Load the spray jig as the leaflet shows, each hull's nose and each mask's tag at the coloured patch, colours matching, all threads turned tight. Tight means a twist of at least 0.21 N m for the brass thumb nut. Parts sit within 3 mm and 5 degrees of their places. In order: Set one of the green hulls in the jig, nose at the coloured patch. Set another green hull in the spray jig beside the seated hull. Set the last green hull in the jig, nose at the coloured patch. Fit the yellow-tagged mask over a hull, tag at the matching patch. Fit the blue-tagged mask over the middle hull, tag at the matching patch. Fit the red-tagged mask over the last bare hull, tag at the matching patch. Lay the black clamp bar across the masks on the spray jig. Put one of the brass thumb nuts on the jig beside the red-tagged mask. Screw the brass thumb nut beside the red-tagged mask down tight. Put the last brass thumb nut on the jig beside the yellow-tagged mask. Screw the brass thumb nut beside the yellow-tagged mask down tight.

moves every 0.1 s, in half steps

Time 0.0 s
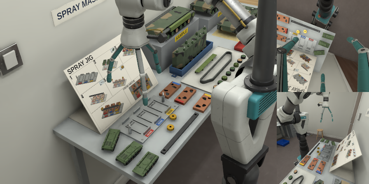C538 R491651457500600500427500432175t500404700i583548700m417548700e549593526

R500498496
B495498500
B483494500
B468489500
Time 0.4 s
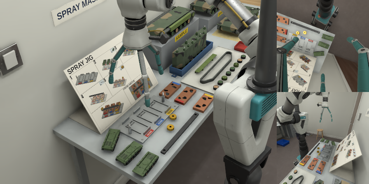C538 R495651454501600500427500432175t500404700i583548700m417548700e552593525

B458486501
B456485501
B463488500
B476492500
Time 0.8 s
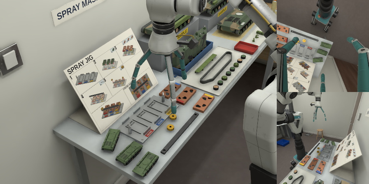C538 R513651446499600500427499431175t500404700i583548700m417548700e568592516

hold
hold
hold
hold
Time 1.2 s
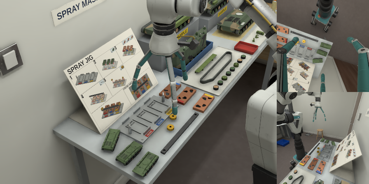C538 R512651445500600500427500431175t500404700i583548700m417548700e569593514

hold
R504498500
hold
hold
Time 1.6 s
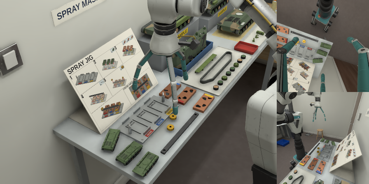C538 R512651446500600500427500431175t500404700i583548700m417548700e570593515

hold
hold
hold
R498498496500506500500t500504500i496498500m504498500
R494500496500512500500t500510500i491495500m509495500
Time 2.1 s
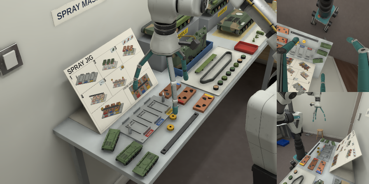C538 R512651445500600500426500433174t500407700i581547700m419547700e570593515

R488502497500524500500t500512500i490494500m510494500
R480508497500534500500t500511500i491495500m509494500
R474526496500546500500t500511500i491495500m509495500
R470548494502554500500t500511500i491495500m510495500
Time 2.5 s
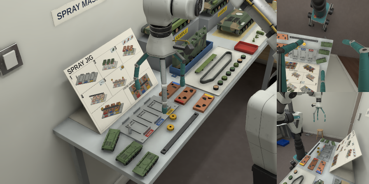C538 R509654445500600500413500450143t500423700i568539700m432539700e570592514

R470578496502558500500t500511500i491495500m510495500
R468600496502560500500t500511500i491494500m510494500e482514495
R470616496500560500500t500511500i490494500m509494500e478520497
R470622496500560500500t500511500i490494500m510494500
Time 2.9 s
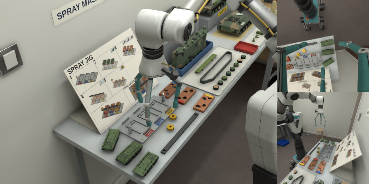C538 R504671445501600500401501484114t500437700i556532700m445532700e566593512

R470624496500560502500t500511500i490495500m510494500
R470626498500558502500t500511500i490495500m510494500
R468626498500558502500t500511500i490494500m510494500e465536490
R470626496500558500500t500501500i499499500m502499500
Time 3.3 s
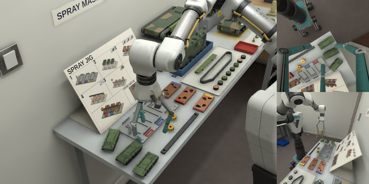C538 R498693445501600500402501519086t500451700i543525700m457524700e560599510

R470624496500558500500t500511498i486492498m514492498
R472624496500556502500t500502500i498499500m502499500
R474614496500548502500i498499500m502499500e465544486
R482602497500538502500t500498501i502501501
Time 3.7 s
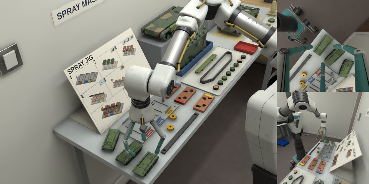C538 R493714445501600500413501549078t500454700i540523700m461522699e553607507

R488574497500524502500
R494550498t500501500
R498524498500506502500
R500510498
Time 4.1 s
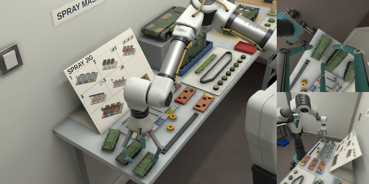C538 R492723445500600499417500556077t500455700i539522700m461522699e550612506

hold
hold
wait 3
R500496496
hold
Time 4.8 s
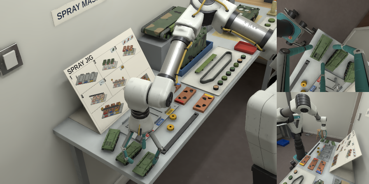C538 R492723445500600499417500556077t500455700i538522700m461522699e550612506

hold
hold
R500510496
R500522496502500500500
R498534496
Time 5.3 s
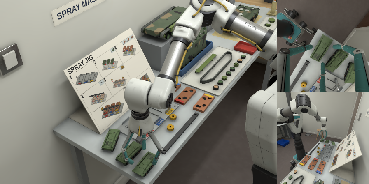C538 R492724444500600500417500556077t500455700i538522700m461522699e549612505

R498536498t500503500i497498500m502499500
R500532498t500509500i493496500m507496500
R500522498t500512500i490494500m510494500
R500512498t500504499i495497499m506497499
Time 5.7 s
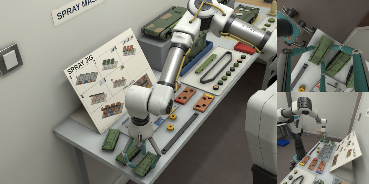C538 R492730444500600500417500556063t500462700i532519700m467519700e547616505

Rt500507498i490494498m510494498
Rt500511497i488491496m512492497
Ri488492497m512492497
Rt500513498i489492497m511492497
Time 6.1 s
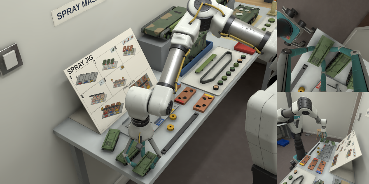C538 R492731444500600500417500556051t500464699i524517698m476517698e547616505

Ri492492498m507492498
Ri492492498m507492498
Ri494492498
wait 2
R500488500500496500500e502494500
R500476506500492500500e508484503
